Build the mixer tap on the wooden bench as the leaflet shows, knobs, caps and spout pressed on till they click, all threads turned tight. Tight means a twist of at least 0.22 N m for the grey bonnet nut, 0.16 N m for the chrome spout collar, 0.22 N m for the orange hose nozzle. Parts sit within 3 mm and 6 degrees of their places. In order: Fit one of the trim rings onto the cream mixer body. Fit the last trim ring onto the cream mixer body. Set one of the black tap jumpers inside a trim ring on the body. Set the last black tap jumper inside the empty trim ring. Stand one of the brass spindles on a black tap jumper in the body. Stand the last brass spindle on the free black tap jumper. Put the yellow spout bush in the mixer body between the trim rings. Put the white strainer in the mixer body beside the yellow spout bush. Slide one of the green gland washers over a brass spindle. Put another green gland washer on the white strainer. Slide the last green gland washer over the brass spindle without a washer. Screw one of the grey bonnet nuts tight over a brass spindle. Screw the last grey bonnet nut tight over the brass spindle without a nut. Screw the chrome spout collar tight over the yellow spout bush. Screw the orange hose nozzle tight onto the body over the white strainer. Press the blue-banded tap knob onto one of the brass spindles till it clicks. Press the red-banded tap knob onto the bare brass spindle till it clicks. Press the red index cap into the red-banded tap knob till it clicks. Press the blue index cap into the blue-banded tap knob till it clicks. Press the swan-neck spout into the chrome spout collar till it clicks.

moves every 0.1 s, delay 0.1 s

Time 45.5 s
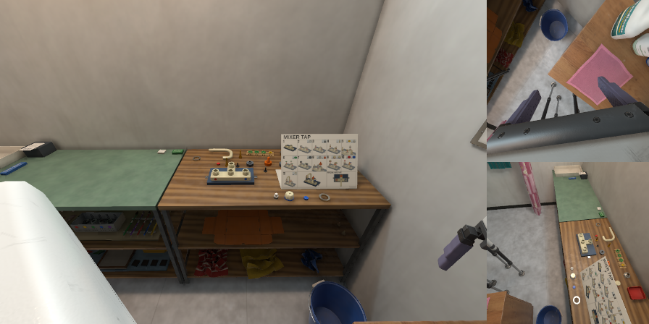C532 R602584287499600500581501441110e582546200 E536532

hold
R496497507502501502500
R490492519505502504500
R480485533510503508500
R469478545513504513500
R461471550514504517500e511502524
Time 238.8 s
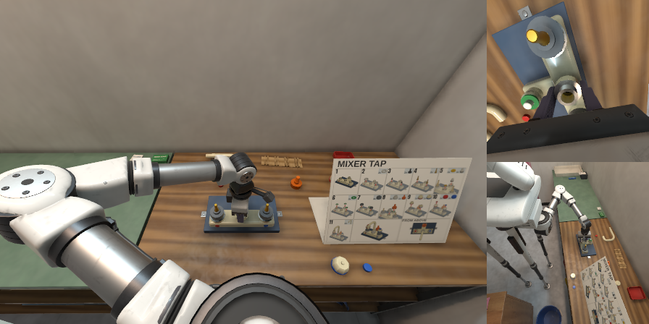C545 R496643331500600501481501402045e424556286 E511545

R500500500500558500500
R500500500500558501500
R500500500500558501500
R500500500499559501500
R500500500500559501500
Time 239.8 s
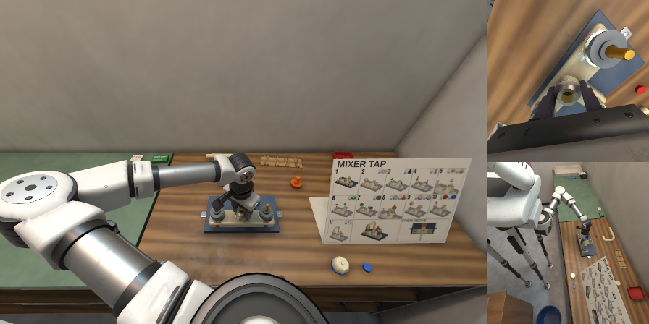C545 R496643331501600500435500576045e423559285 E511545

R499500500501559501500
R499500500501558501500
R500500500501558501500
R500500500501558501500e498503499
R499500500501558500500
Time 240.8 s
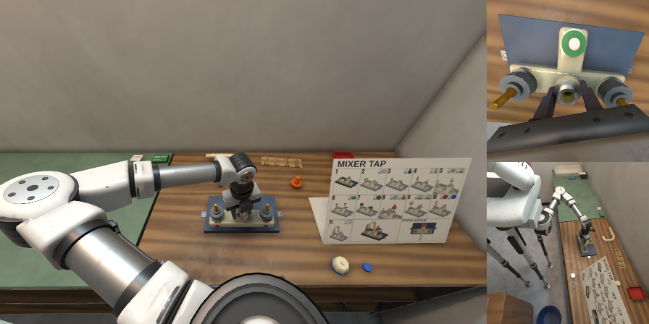C545 R496643331500600500599500515045e423559286 E511545

R500500501500535500500
R500500501500514500500
R500500499500506500490
R500500499500504500490
R500500499500504500490
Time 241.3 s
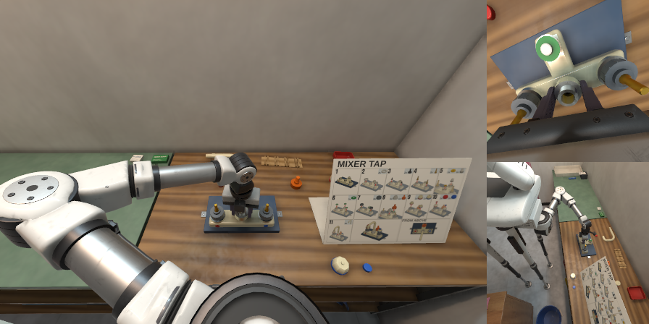C545 R496643332501600501599500486045e423559286 E511545

hold
hold
hold
hold
hold
R500500499500503500511
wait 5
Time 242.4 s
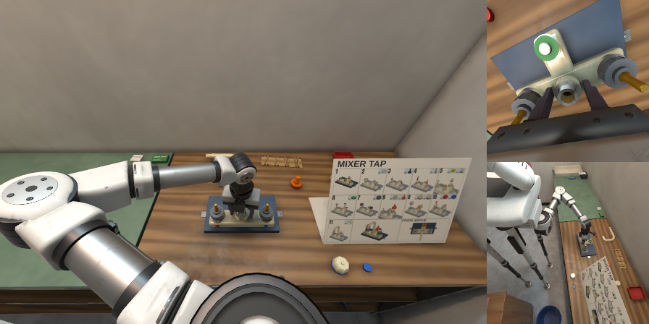C545 R496643331501600501599500484056e423559285 E511545

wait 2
R500491500
R500482501500500500505
R504474505500497500500
R509471510500492500500
R517480520500483500500
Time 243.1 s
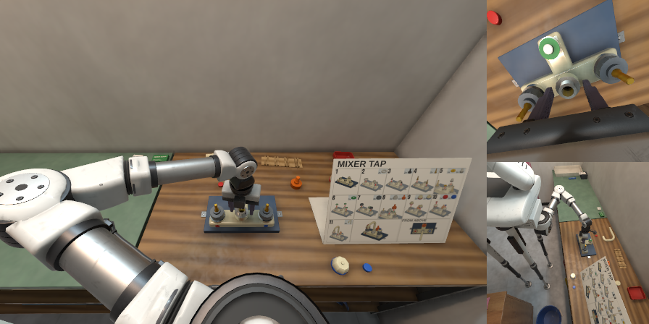C545 R497635333501600501599500487057e424554286 E511545

R523492528500475500500
R527498533500471500500
R528500533500471500500
R529500532500471500500
R529501531500471500500
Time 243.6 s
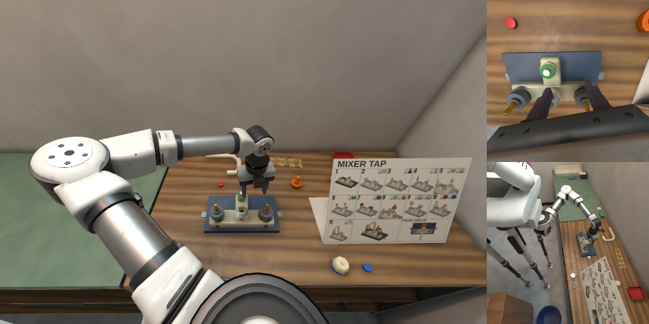C545 R510631348500600500594500533061e437553304 E511545

R528501530501470500500
R527502528501470500500
R527501525501471500500
R527502523501471499500
R527503521501472499500
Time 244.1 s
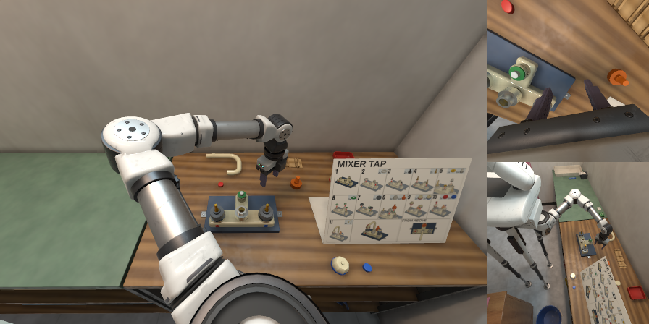C545 R525632363500600500564500577061e452553317 E511545

R528504520501473500500
R535505521501475500500
R543508522501475500500
R548511518501474499500
R546514512501474499500
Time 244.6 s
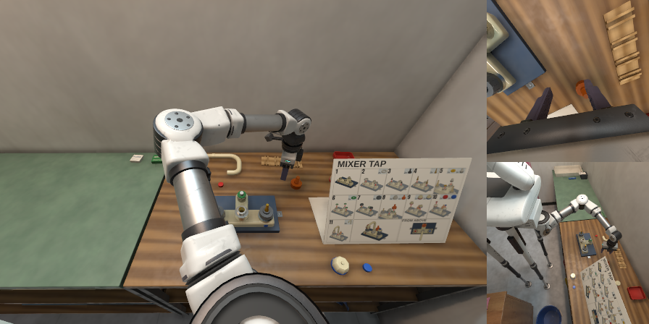C545 R544635374500600501520499598061e472557328 E511545

R532516506501482500500
R515517502500492500500
R504511500
R501504500
R500500500501500500500
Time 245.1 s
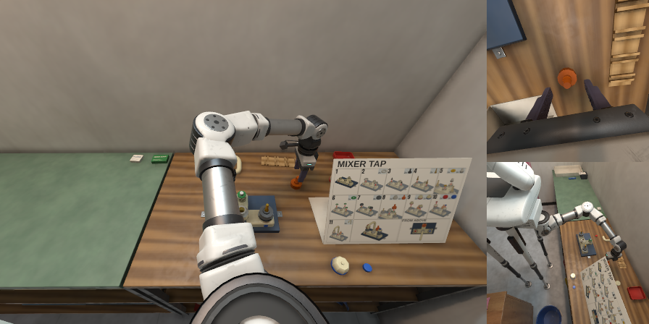C545 R555642377500600500498500600061e481561332 E511545

hold
hold
hold
hold
R501505499
R502512499
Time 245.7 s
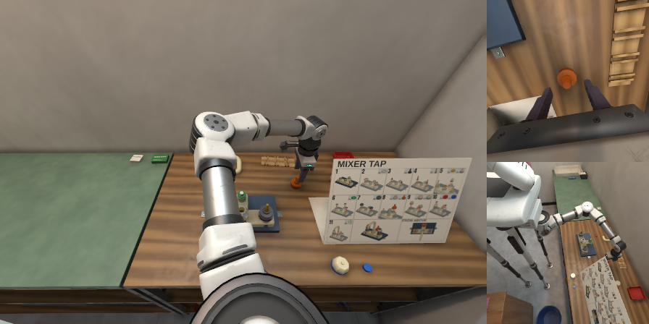C545 R555642377500600501498499600061e481561332 E511545

R502521499
R501526500
R500527500
R500523500
R500517500
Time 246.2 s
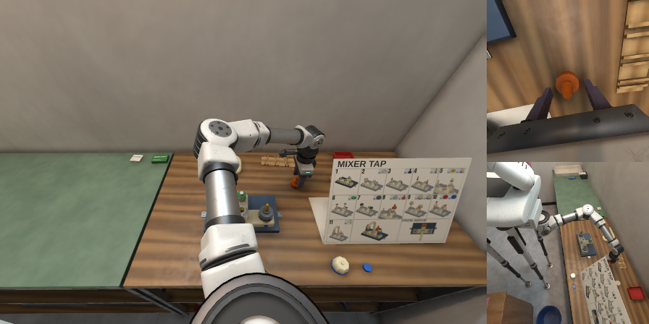C545 R556654376500600501498499600061e482568333 E511545

R500512500
R500507500
hold
hold
R500499500500500500460
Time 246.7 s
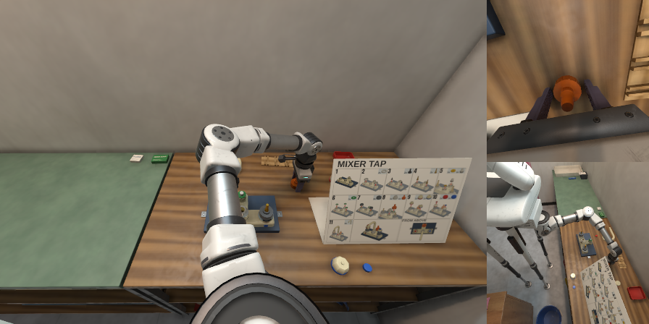C545 R556659376500600501498499600061e483569333 E511545

R500499500500500500460
R500500500500500500460
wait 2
R500500500500500500460
R500500500500500500490
R500500500500500500490
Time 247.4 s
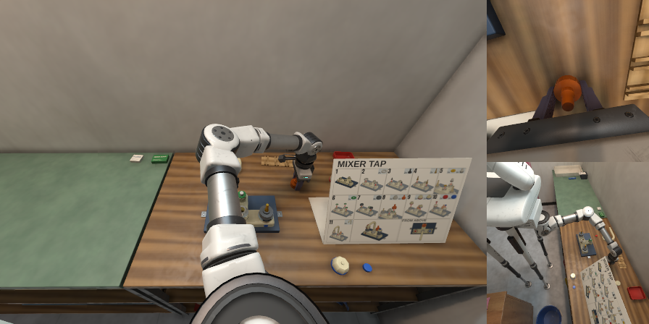C545 R556659376500600501498499600045e483569333 E511545

R500500500500500500490
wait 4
R500492500
R497484499
R484477494500496500500
R470474487499492500500
R460474483499490500500
